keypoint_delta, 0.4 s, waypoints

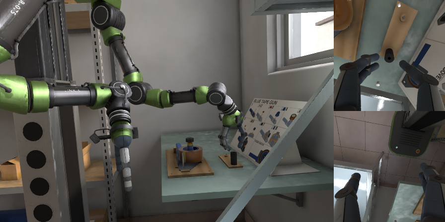R -134 232 587, 0 100 0, -30 0 96, 126, tips 0 -75 146, 12 74 147, -12 74 147. L 265 249 876, 0 100 0, 95 0 30, 44, tips 0 31 146, 12 -30 147, -12 -30 147. Base. Camera 338, -1 10 100, 100 6 0

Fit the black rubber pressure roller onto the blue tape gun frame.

R500500500 L500536501505499500496499496t500500500i500500500m500500500 B500500500
